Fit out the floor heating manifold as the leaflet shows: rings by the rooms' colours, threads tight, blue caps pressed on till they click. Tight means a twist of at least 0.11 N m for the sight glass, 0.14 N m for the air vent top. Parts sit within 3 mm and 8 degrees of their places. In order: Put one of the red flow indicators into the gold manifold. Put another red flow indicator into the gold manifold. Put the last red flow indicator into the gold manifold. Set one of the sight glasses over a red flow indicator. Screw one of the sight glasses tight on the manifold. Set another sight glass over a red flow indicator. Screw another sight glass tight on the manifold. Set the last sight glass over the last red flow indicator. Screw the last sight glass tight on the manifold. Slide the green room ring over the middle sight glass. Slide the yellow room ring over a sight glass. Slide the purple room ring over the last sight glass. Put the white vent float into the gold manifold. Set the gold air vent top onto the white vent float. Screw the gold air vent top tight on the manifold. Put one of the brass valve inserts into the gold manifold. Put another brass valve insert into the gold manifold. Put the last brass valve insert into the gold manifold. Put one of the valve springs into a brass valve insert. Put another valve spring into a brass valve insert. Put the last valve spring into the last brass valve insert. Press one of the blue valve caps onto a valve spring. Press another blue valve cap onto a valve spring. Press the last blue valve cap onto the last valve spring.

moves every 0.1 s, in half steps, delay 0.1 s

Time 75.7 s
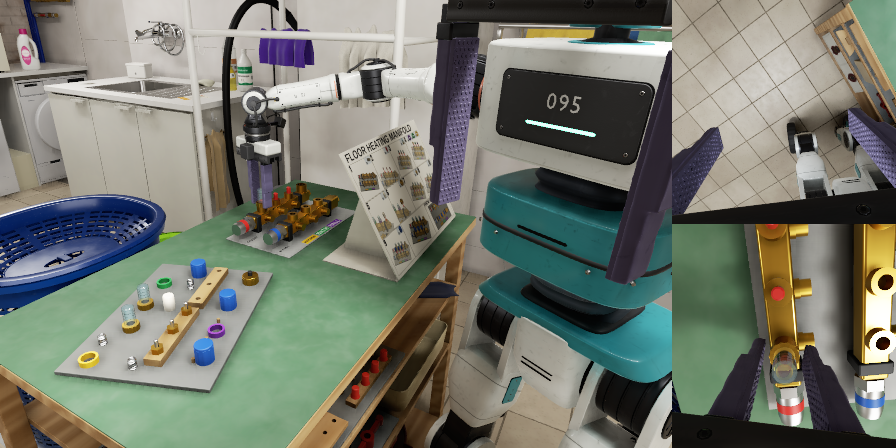C524 R449619542500600500578500437039e523539540 L527537324500600500445500584128e592503306

R500500500500392500500e498504499
R500500500500392500500
R500500500500392500500
R500500500500392500500
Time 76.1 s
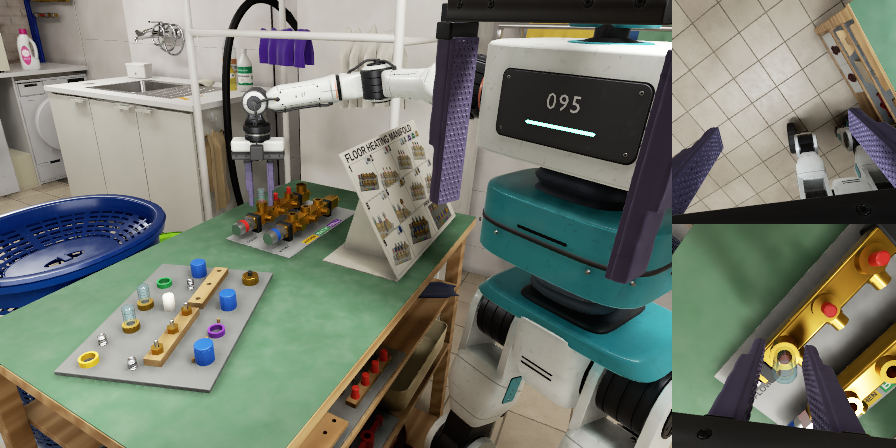C524 R449619542500600500599500515039e523540540 L527537324500600500445500584128e592503306

R500500500500392500500e498502499
R500500500501392498500
R500500500501392498500
R500500500500400500500e500502500
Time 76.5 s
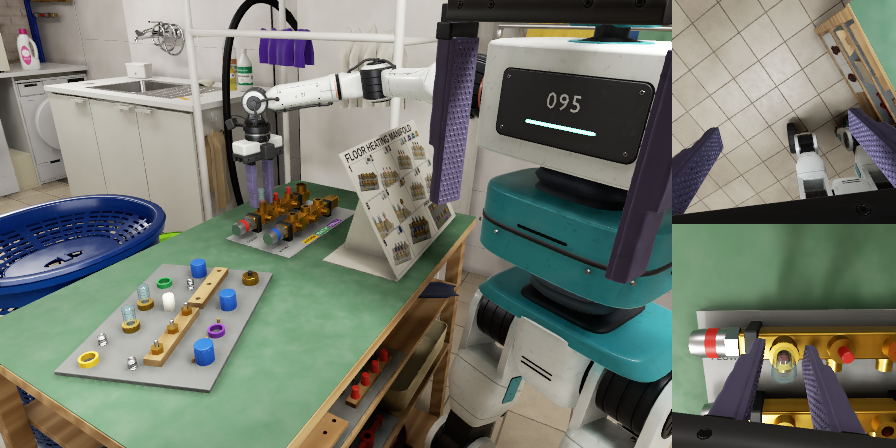C524 R449619542500600500556500583039e523539540 L527537324500600500445500584128e592503306

R500500500500438500500
R500500500500478500500
R500500500
hold
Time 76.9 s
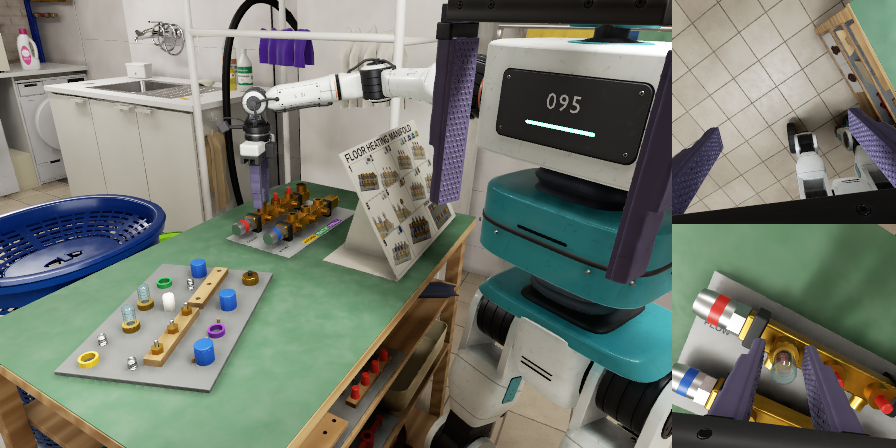C524 R449619542500600500520500598039e523540540 L527537324500600500445500584128e592503306

hold
hold
R500500500500500500462
hold
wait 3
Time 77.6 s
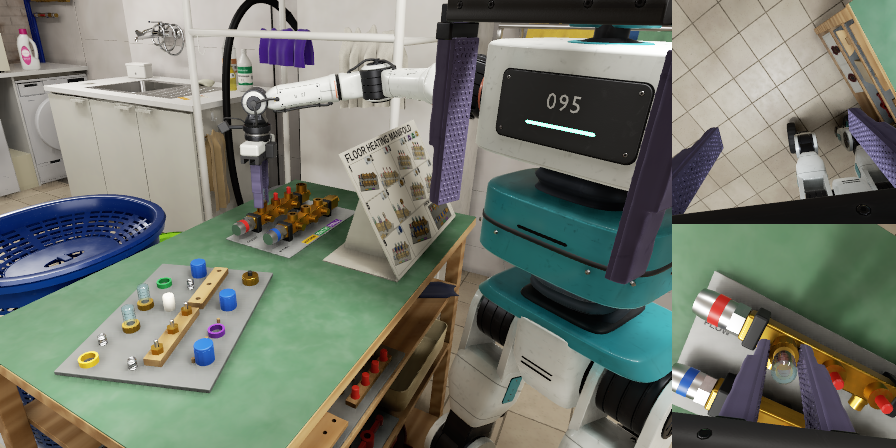C524 R449619542500600500520500598029e523540540 L527537324500600500445500584128e592503306

hold
R500500500500524500500
R500500500500564500500
R500500500500592500500
R500500500500600500500e498502499
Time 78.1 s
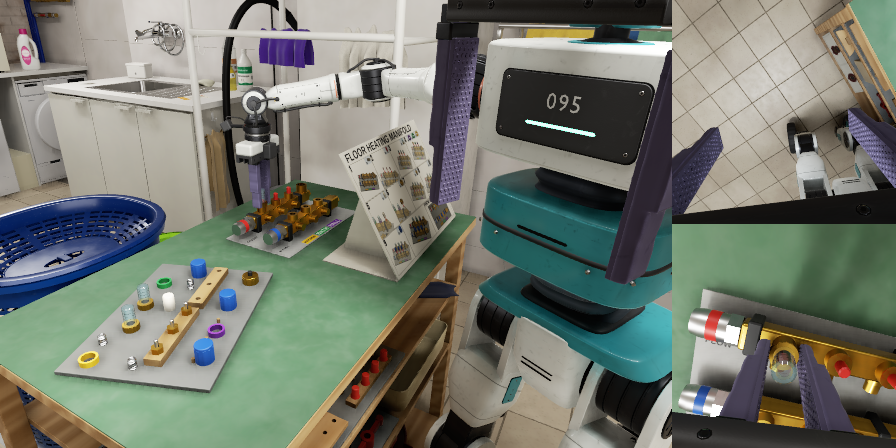C524 R449619542500600500550500586029e523539540 L527537324500600500445500584128e592503306

R500500500500600500500
R500500500500602500500
R500500500500602500500e498504499
R500500500500600500500
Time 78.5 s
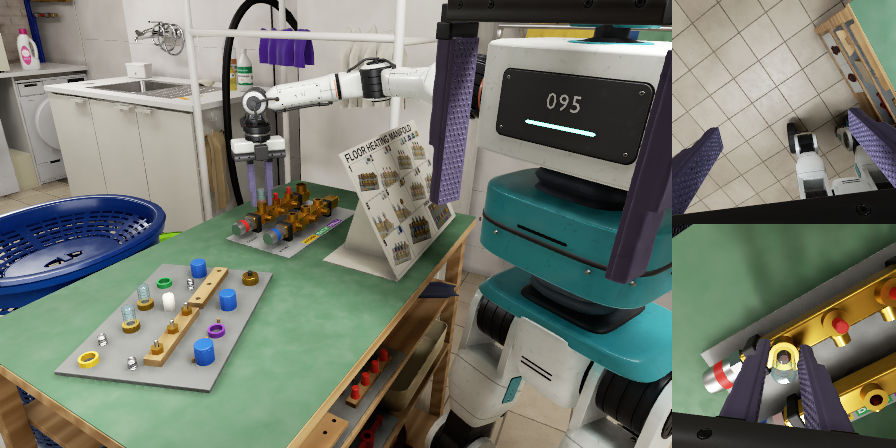C524 R449619542500600500597500526029e523539540 L527537324500600500445500584128e592503306

R500500500500600500500
R500500500500602500500
R500500500500602500500e498506499
R500500500500602500500
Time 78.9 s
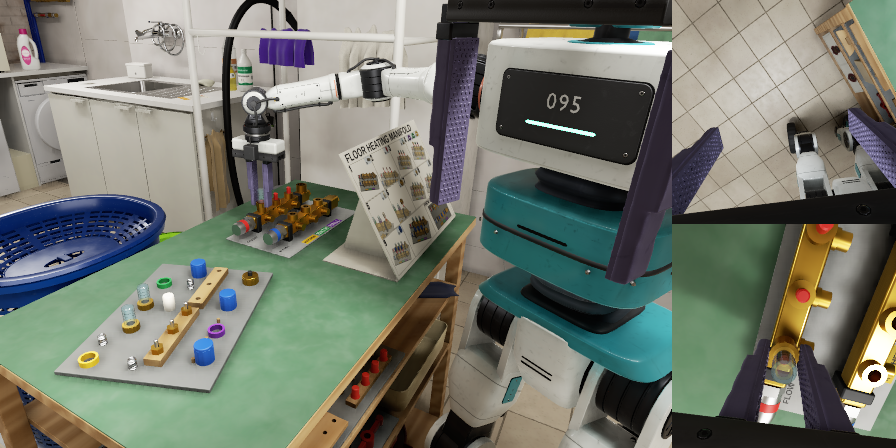C524 R449619542500600500587500451029e523539540 L527537324500600500445500584128e592503306

R500500500500578500500
R500500500500538500500
R500500500500512500500
hold
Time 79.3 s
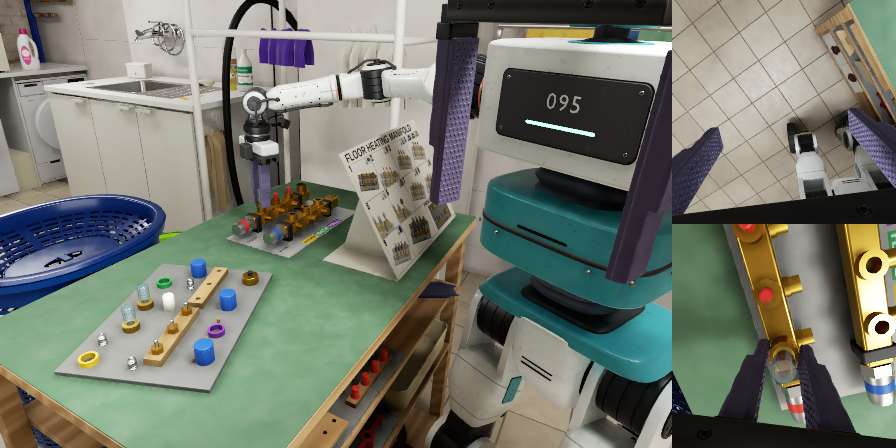C524 R449619542500600500558500418029e523540540 L527537324500600500445500584128e592503306

R500500500
R500500500501500498514
R500500500501500498509
hold
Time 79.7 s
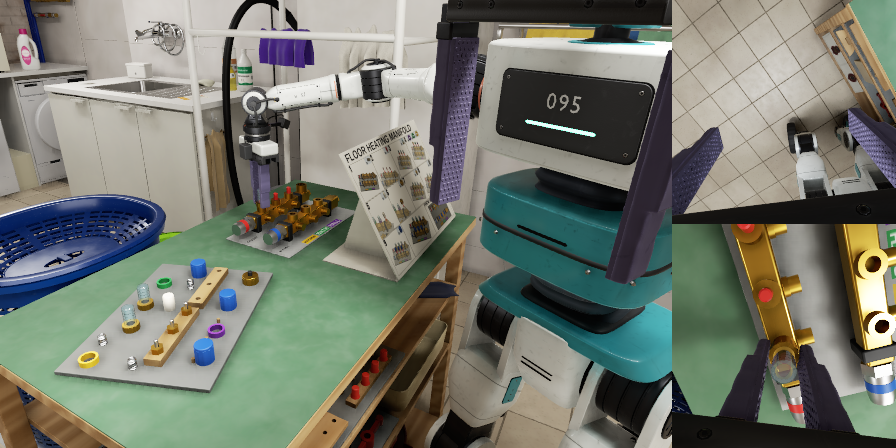C524 R449619542500600500558500418029e523540540 L527537324500600500445500584128e592503306

hold
hold
hold
R500486500
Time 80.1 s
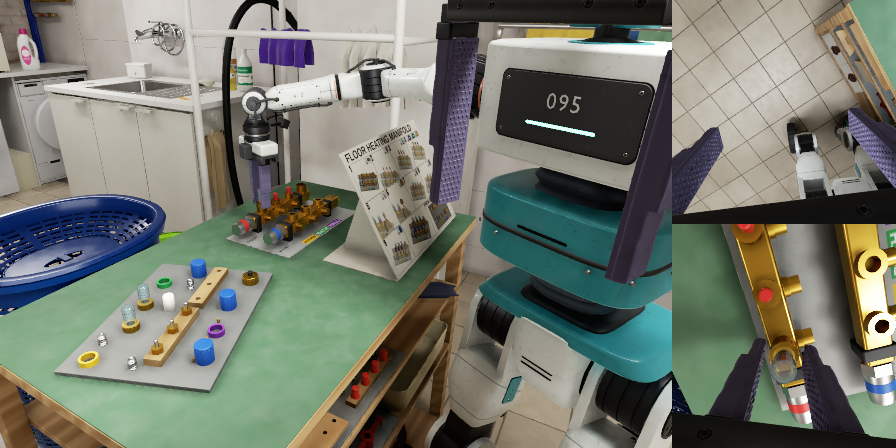C524 R449619542500600500557500418038e522539540 L527537324500600500445500584128e592503306

R500462500
R498444493500498500500
R494436483500490500500
R487448465501480498500
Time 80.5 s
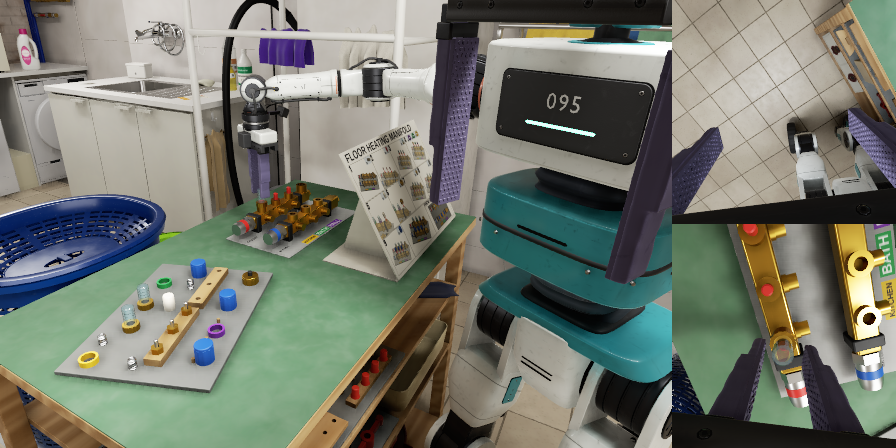C524 R448610541500600500559500419038e523539540 L527537324500600500445500584128e592503306

R481474448503470497500
R478494438503464497500
R479502436503464497500
R479502436503464497500
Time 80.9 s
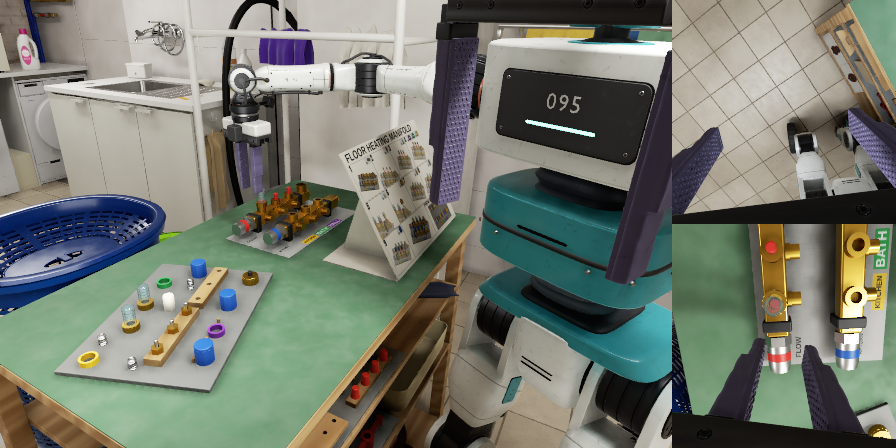C524 R444605530502600502576500435038e519537538 L527537324500600500445500584128e592503306

R477502436503464497500
R477504436503464497500
R477504436503462499500
R477504438503462499500
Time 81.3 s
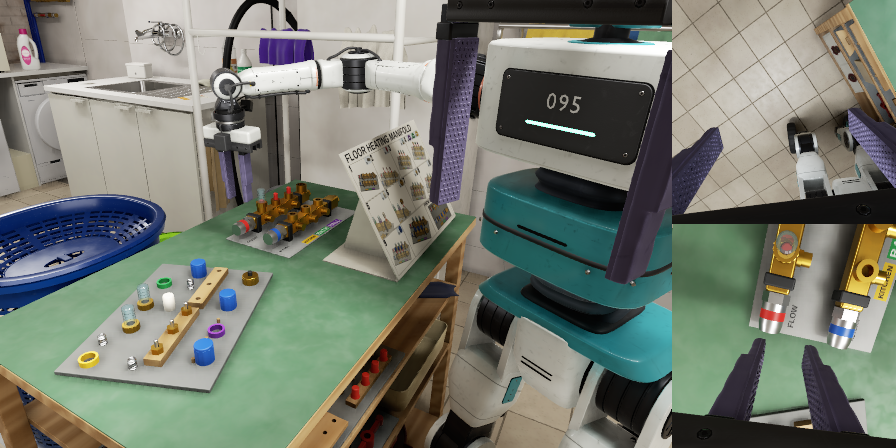C524 R439606516503600506591500459038e510533532 L527537324500600500445500584128e592503306

R477504438503464499500
R477504438503464499500e467482464
R477506436503464499500e466478461
R475504437504464501500
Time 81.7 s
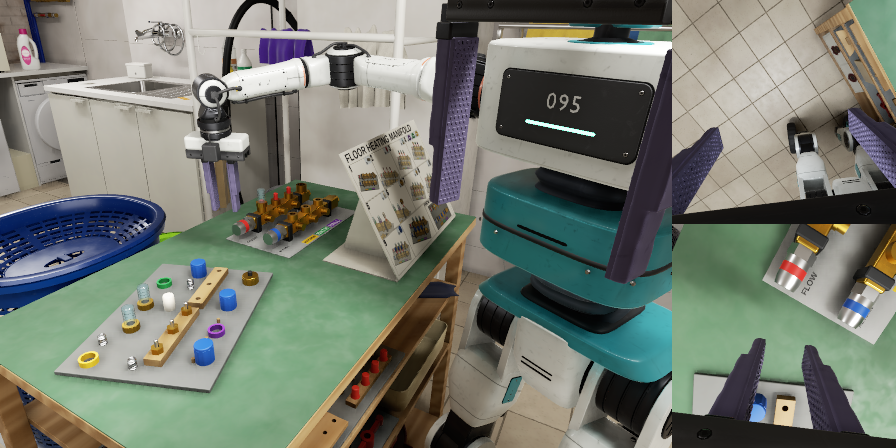C524 R434607502502600509599499486038e502530525 L527537324500600500445500584128e592503306

R475506437504464501500
R477506438504464500500
R477506438504464501500
R475506435504464501500
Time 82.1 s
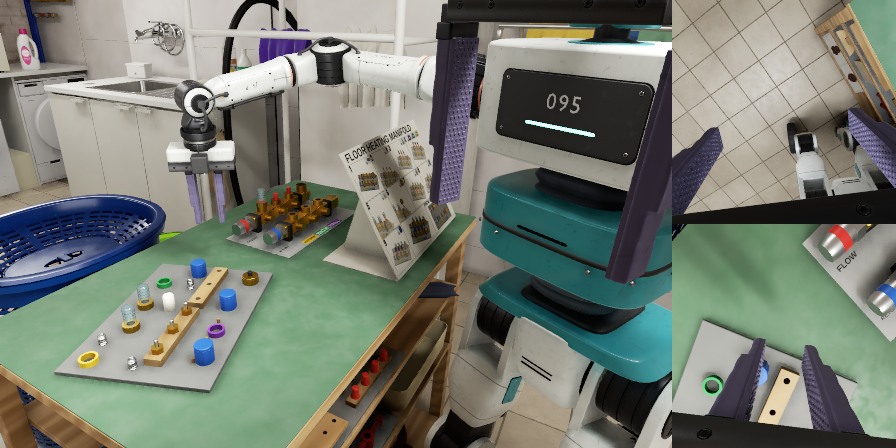C524 R428608488499599513599499514038e495527516 L527537324500600500445500584128e592503306

R475506435504464501500
R475506435502464501500
R475508435501462503500
R475508437503462503500
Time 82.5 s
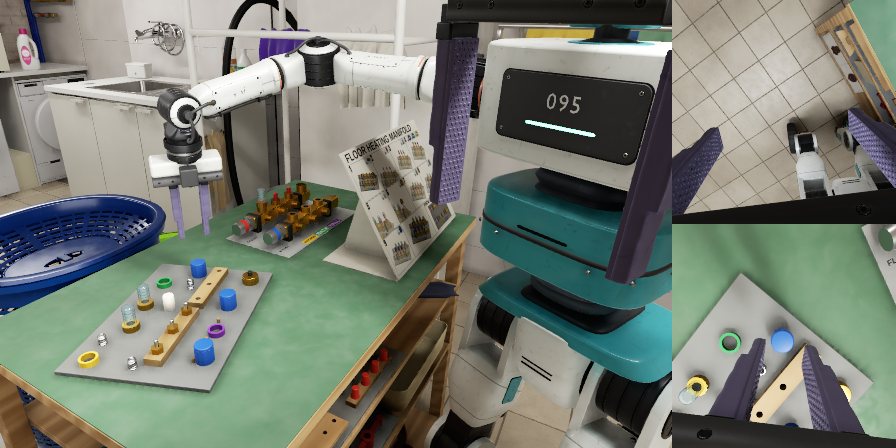C524 R423609473494599514591499541038e489526505 L527537324500600500445500584128e592503306

R475508437503464503500
R474508434503464503500
R475508435503464503500
R475508435503464503500
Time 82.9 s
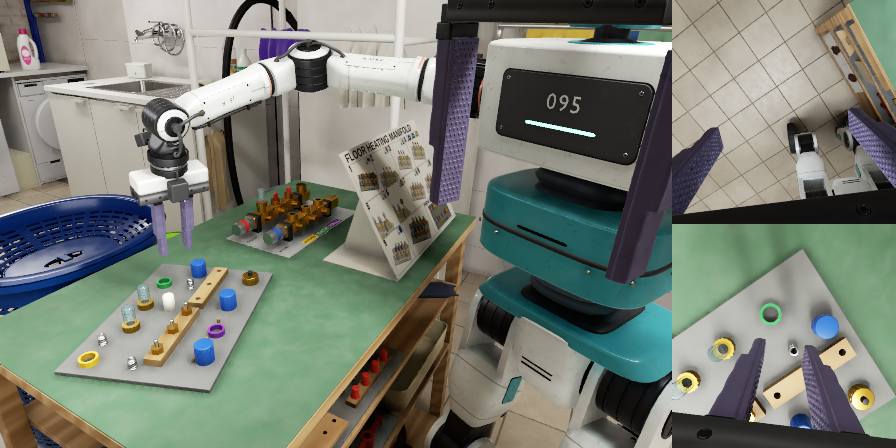C524 R417611459488598514575500566038e484527494 L527537324500600500445500584128e592503306

R475510435503464503500
R474510432502464505500
R474510434500464504500
R474510434500462504500
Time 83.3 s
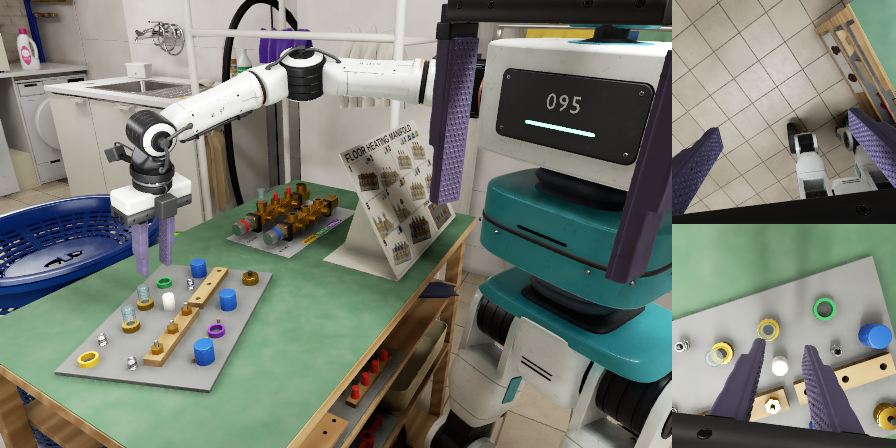C524 R411613444482598512554499584038e481529482 L527537324500600500445500584128e592503306

R475514435502462505500
R478516438502466505500
R479520447500472504500
R486516463499480504500
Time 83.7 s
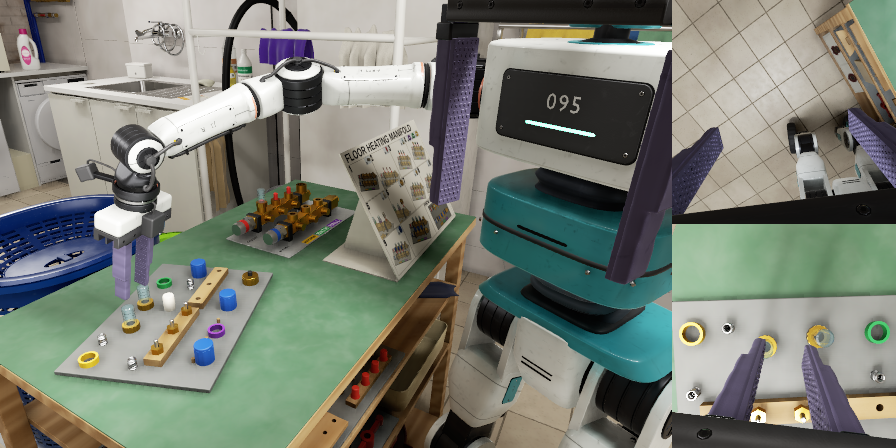C524 R406617430476597508530499595038e480533470 L527537324500600500445500584128e592503306

R494508483
hold
hold
hold
hold
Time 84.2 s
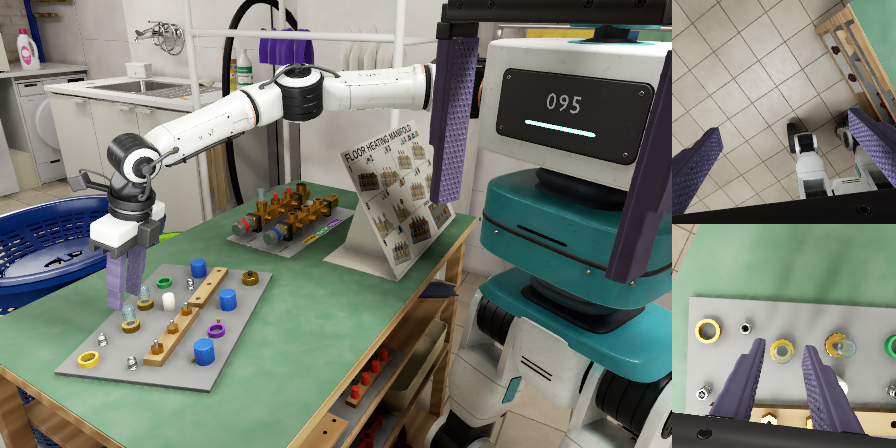C524 R405618427475597506524500597038e480535466 L527537324500600500445500584128e592503306

hold
R499498504
hold
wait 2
R501522498500500500493
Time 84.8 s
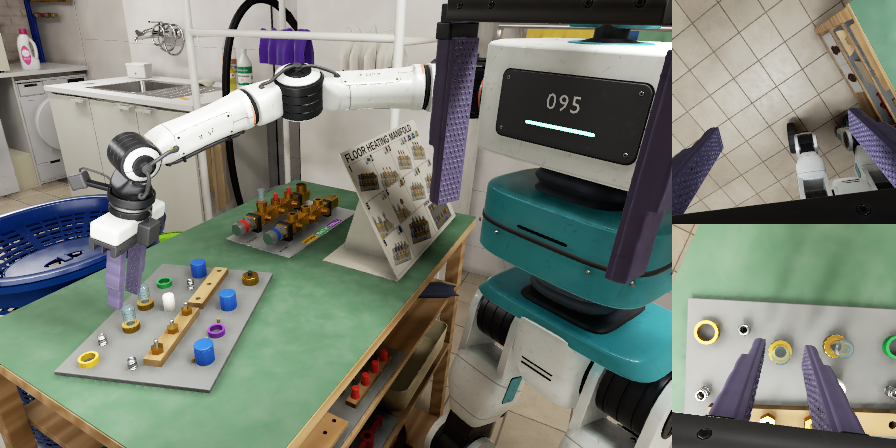C524 R404618427475597506524500597038e480535467 L527537324500600500445500584128e592503306

R501542498
R501546498
R498536499
R501520498
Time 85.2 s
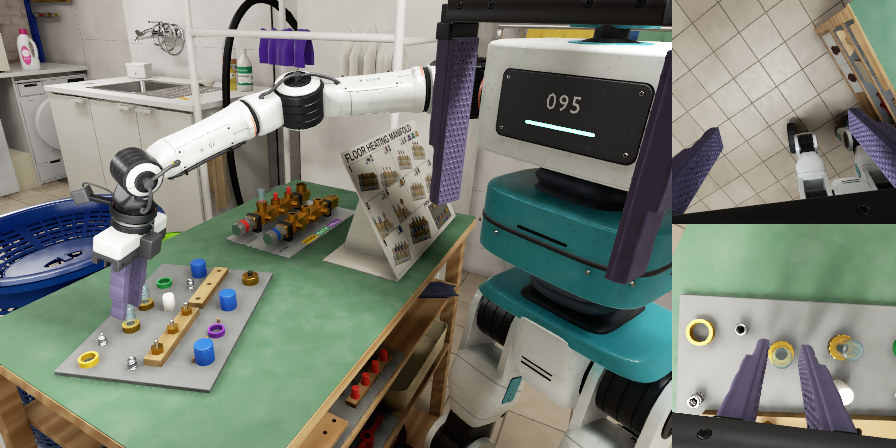C524 R404625427475597506524500597031e481539465 L527537324500600500445500584128e592503306

R500506500
hold
hold
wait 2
R500500500500500500484
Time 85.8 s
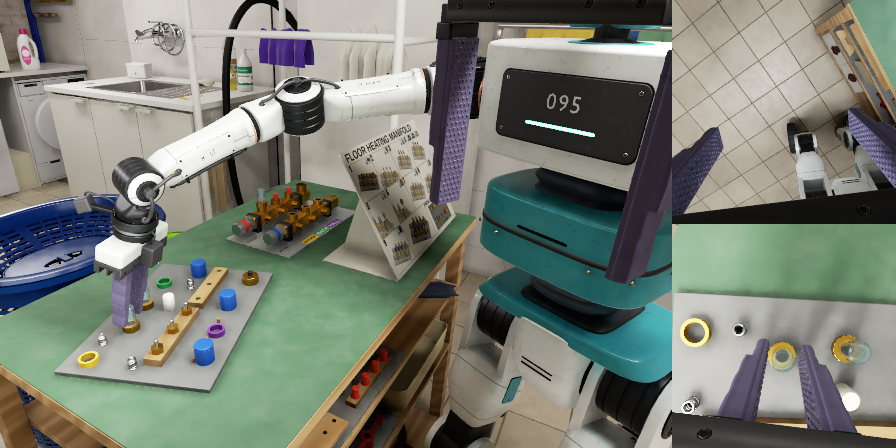C524 R404628427475597506524500597031e481541464 L527537324500600500445500584128e592503306

hold
hold
hold
hold
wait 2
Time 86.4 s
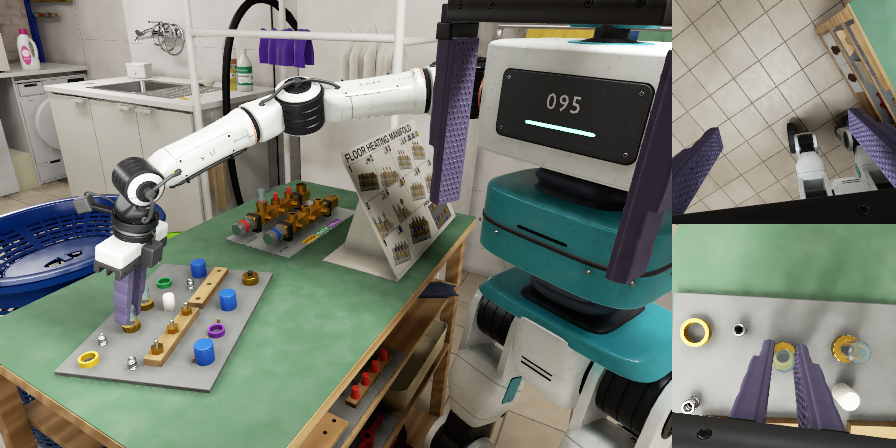C524 R404628427475597506524500597020e481541464 L527537324500600500445500584128e592503306

R500500500500500500495
R500486500
R500460500
R503438510500502500500e496454526
R511424528501504498500
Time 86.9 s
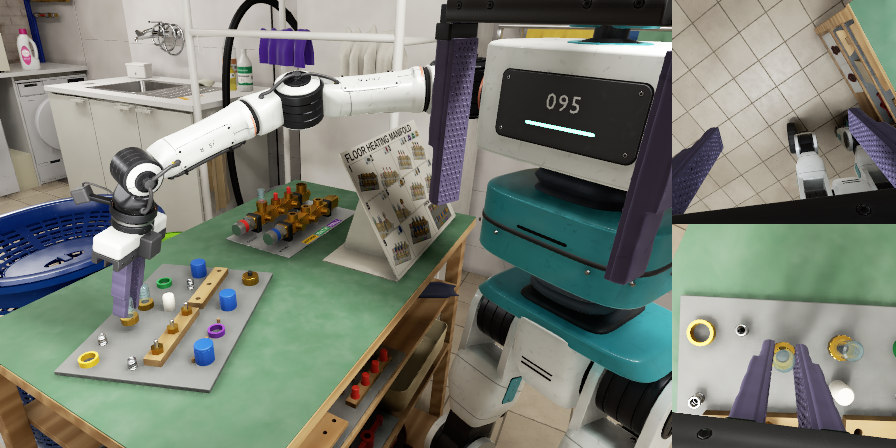C524 R404622427475597506524500597020e480539465 L527537324500600500445500584128e592503306

R521430553501510498500
R532450580500516500500
R538466598500518500500
R538470602499518497500
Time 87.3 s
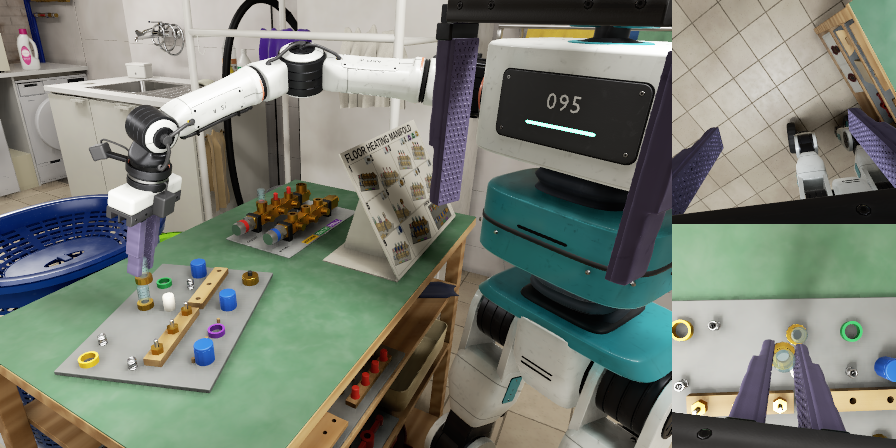C524 R410609441475596508533500595020e481527481 L527537324500600500445500584128e592503306

R538472602499520497500
R538474602501520498500
R540476603503520499500
R540478603501520498500
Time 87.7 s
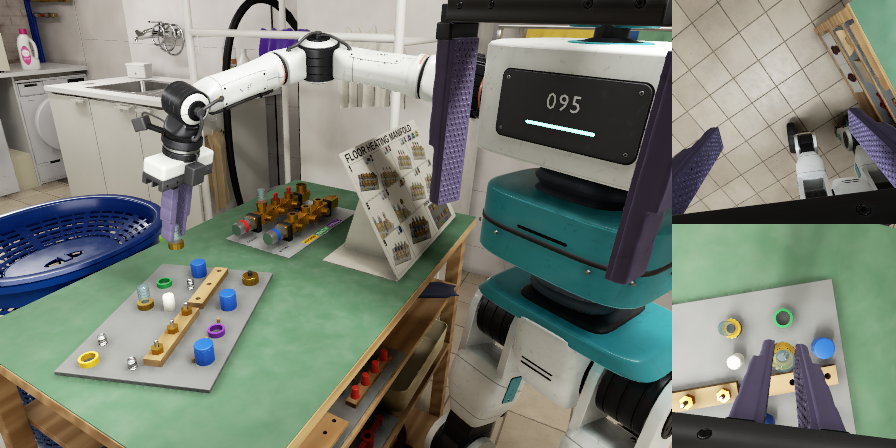C524 R419603463476597511546501589020e488524503 L527537324500600500445500584128e592503306

R538478602501518498500
R538478602501518498500
R540480603503520499500
R539482605503520499500
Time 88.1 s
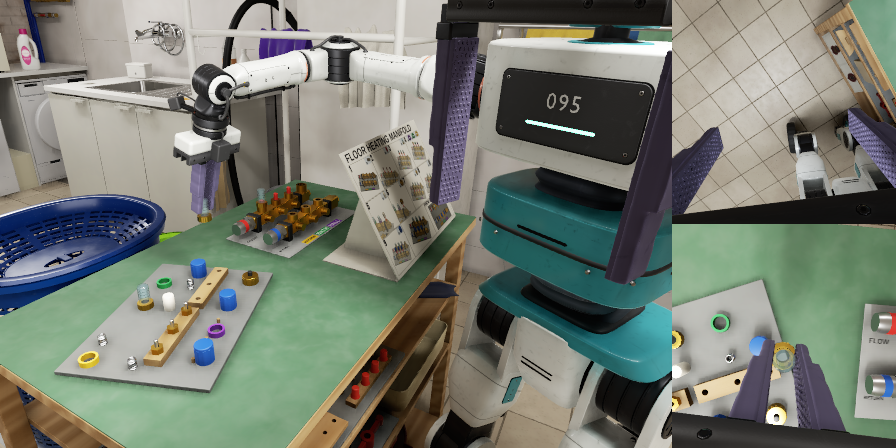C524 R428598486479597514558501581020e499527521 L527537324500600500445500584128e592503306

R538484604501520498500
R538486602501520498500
R540488603503520499500
R539488605502520501500e559542535
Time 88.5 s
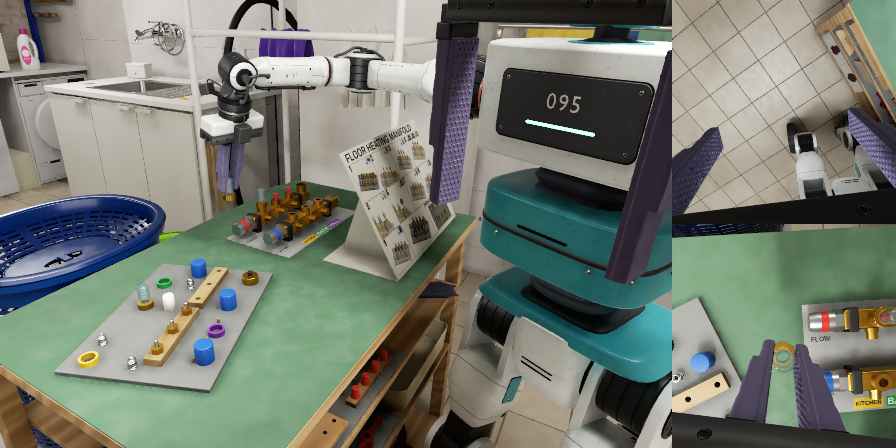C524 R437595509482597518570500572020e512534534 L527537324500600500445500584128e592503306

R539492605500520500500e555544529
R540498603501520498500e553536524
R542504604503520499500e549534518
R540508603503520499500
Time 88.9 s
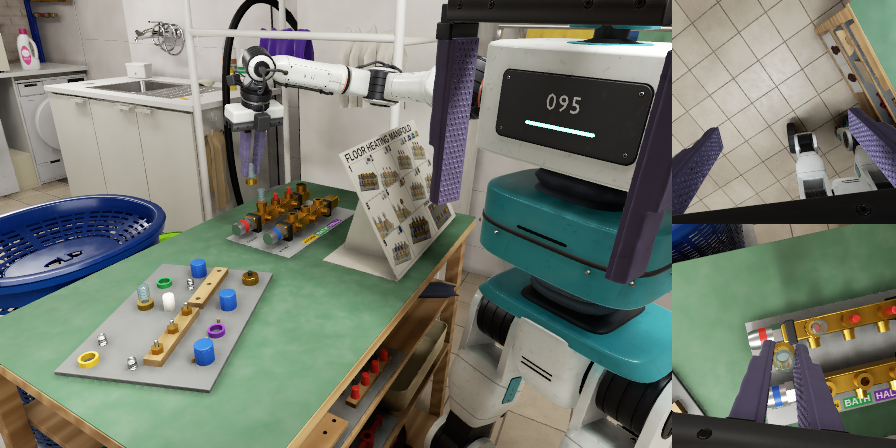C524 R446593532484597520580500560020e525542541 L527537324500600500445500584128e592503306

R538522598500518500500
R535542593502516501500
R526552572502514501500e534520506
R517556541e518516503
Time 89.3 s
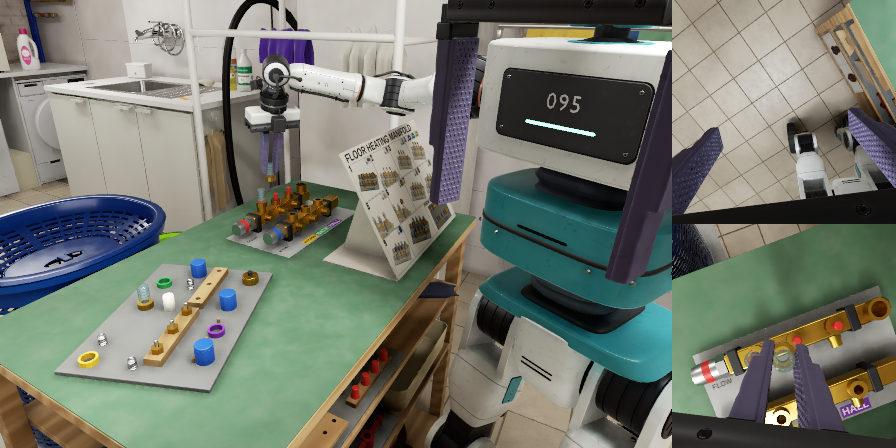C524 R455600553487597522587500549020e536548544 L527537324500600500445500584128e592503306

R507544515500502500500e510508502
Re502502501
R500502500
hold
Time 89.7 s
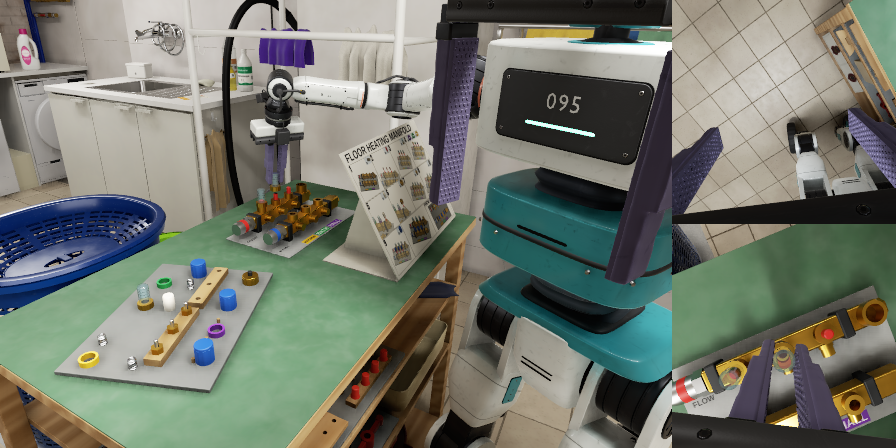C524 R456607556488597522588500547020e539550544 L527537324500600500445500584128e592503306

hold
hold
hold
R501500498
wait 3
R500508500
R500516500
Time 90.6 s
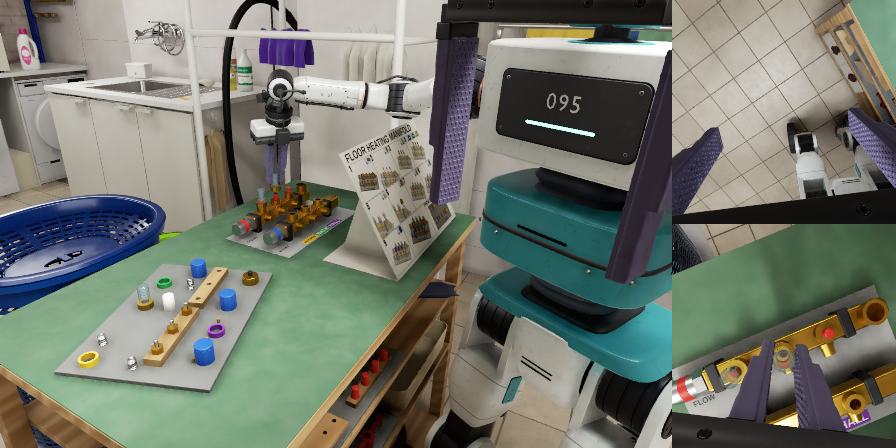C524 R456607556488597522588500547020e539550544 L527537324500600500445500584128e592503306

R500520500
R501520498
R501518498
R500514500e499510497
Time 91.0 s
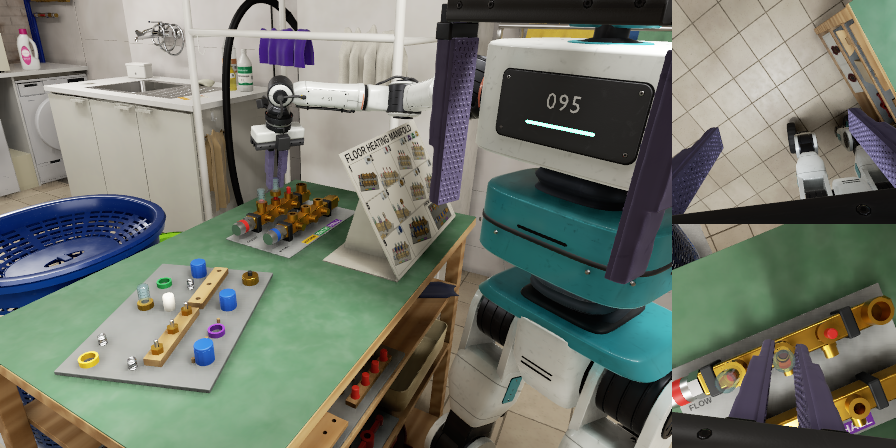C524 R456611556488597522588500547020e539550544 L527537324500600500445500584128e592503306

Re499510497
R501504498
hold
hold
R501504498500502500518
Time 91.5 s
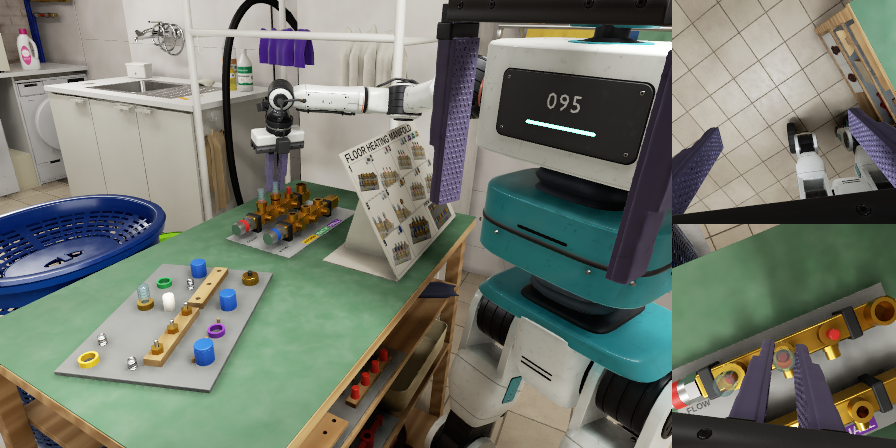C524 R456613556488597523588500547020e539552544 L527537324500600500445500584128e592503306

hold
hold
hold
hold
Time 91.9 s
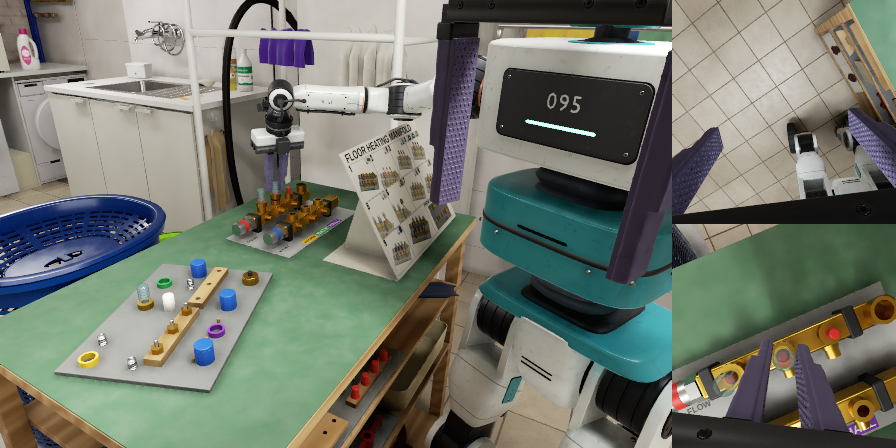C524 R456613556488597523589500546034e539552544 L527537324500600500445500584128e592503306

hold
R500504500493498495500
R501514498481498488500
R501522496471500485500
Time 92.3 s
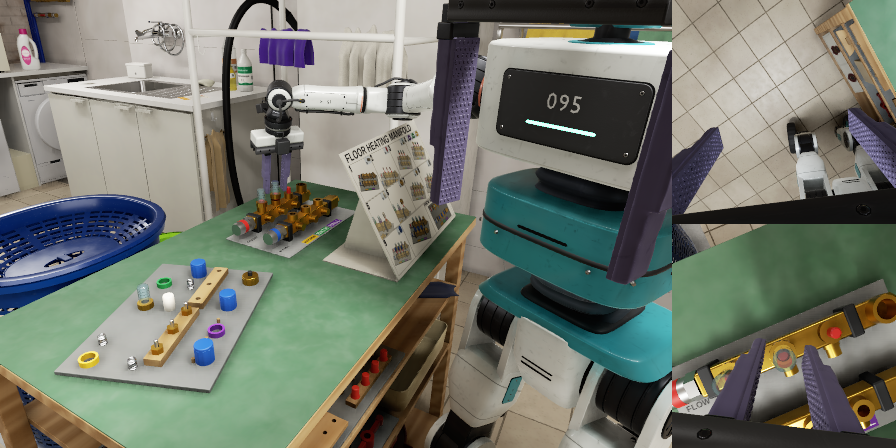C524 R456614556490598519588500547038e538551544 L527537324500600500445500584128e592503306

R502522494470500484500
R501514496477478487500
R501504498491436495500e484496496
R500500500498430499500
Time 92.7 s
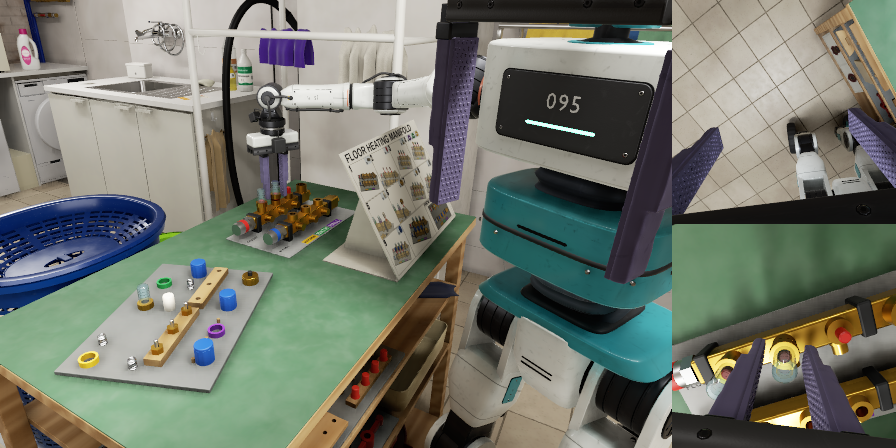C524 R456618555500600500581500559038e530548542 L527537324500600500445500584128e592503306

R500502500500464500500
R500500500502490501500
hold
hold
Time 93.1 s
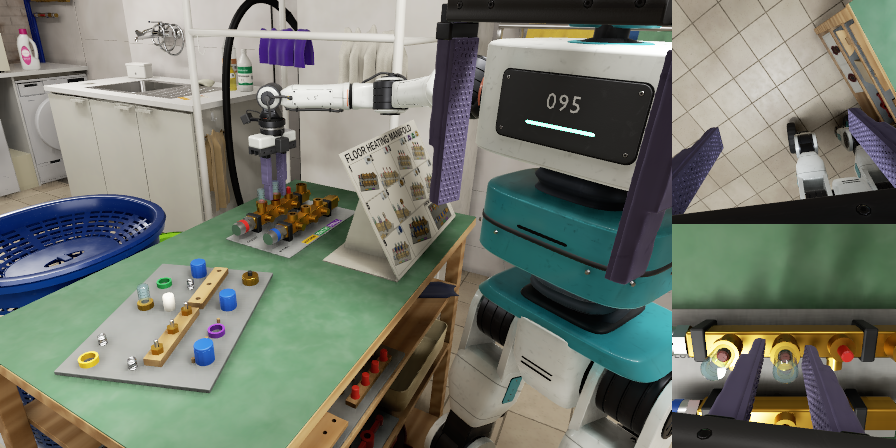C524 R456618555500600500563500577038e530548542 L527537324500600500445500584128e592503306

hold
Re497484503
hold
R500500500e497478503
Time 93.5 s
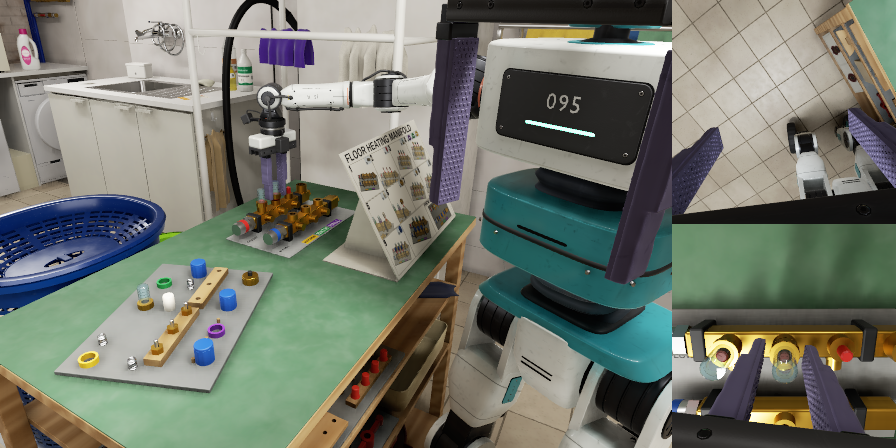C524 R456618555500600500563500577038e530547542 L527537324500600500445500584128e592503306

Re499472504
hold
hold
hold
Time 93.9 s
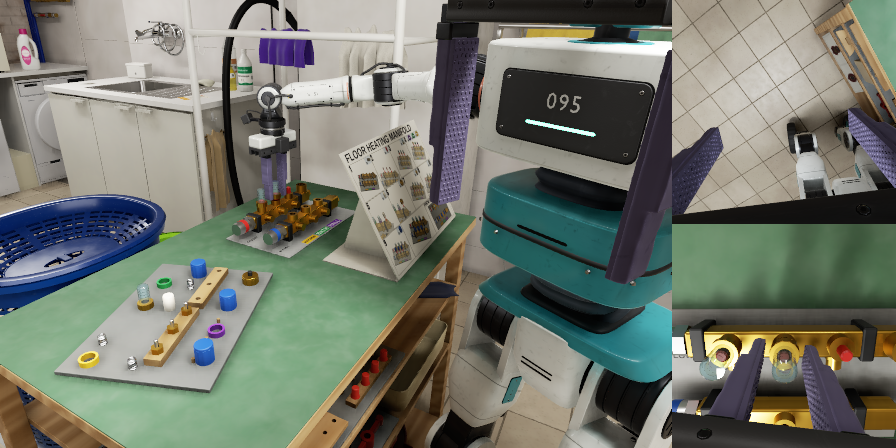C524 R456618555500600500564500577038e530542543 L527537324500600500445500584128e592503306

hold
R500500500500500500462
hold
hold
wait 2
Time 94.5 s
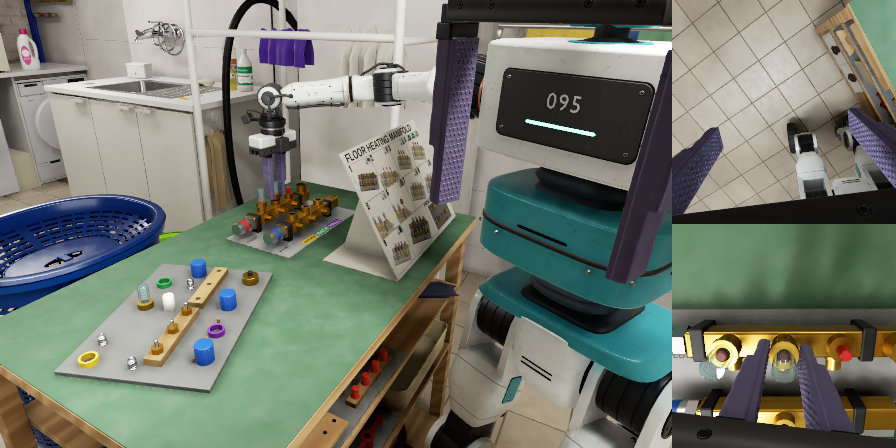C524 R456618555500600500564500577029e530542543 L527537324500600500445500584128e592503306

hold
R500500500500516500500
R500500500500556500500
R498500499500590500500
R500500500500600500500
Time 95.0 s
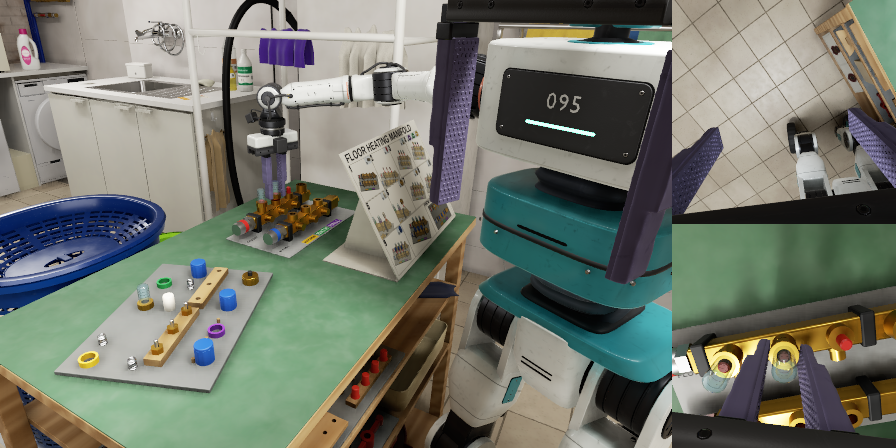C524 R456618555500600500583500556029e530542543 L527537324500600500445500584128e592503306

R500500500500602500500
R500500500500602500500e498506499
R500500500500602500500
R500500500500602500500
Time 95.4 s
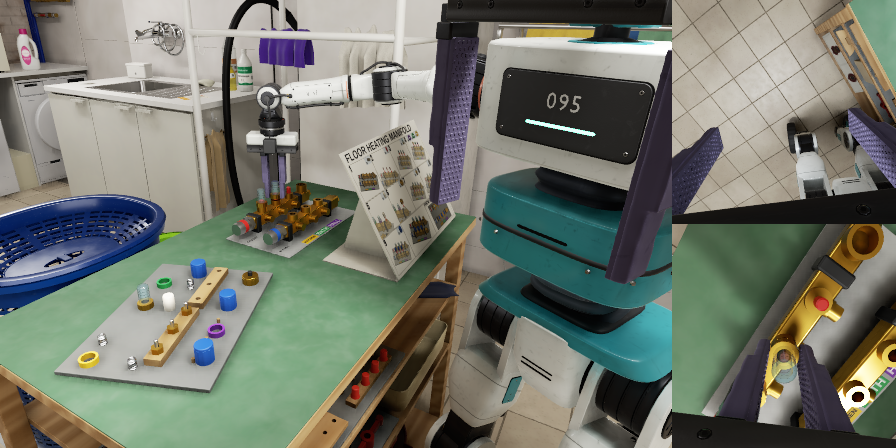C524 R456618555500600500598500481029e530541543 L527537324500600500445500584128e592503306

R500500500500602500500e500500500
R500500500500602500500
R500500500500602500500
R500500500500602500500e504504500
